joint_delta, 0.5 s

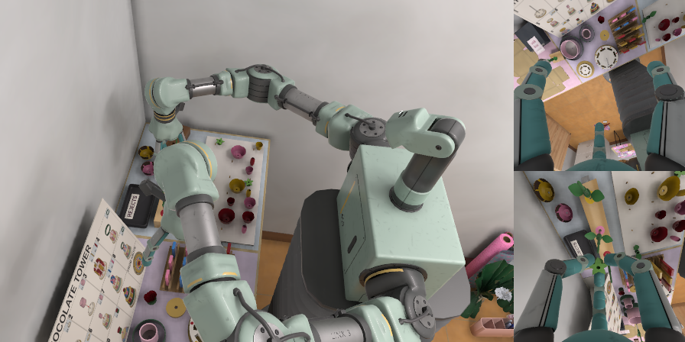R joints 76 46 -72 75 117 -116 -64, 575 -360 243, 0 0 -100, -65 76 0, 21, tips 0 -17 146, 15 8 146, -19 11 147. L joints 123 26 -94 96 -100 120 -60, 446 99 520, 0 0 -100, 0 -100 0, 142, tips 0 82 147, 71 -41 147, -71 -41 147. Torso joints 497. Base. Camera 381 515 1291, -6 -62 -78, -99 -4 11

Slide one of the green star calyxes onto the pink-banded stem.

R484497505494483515480485t500501499i497501499m506497499 L500500500499500500500500 B500500500
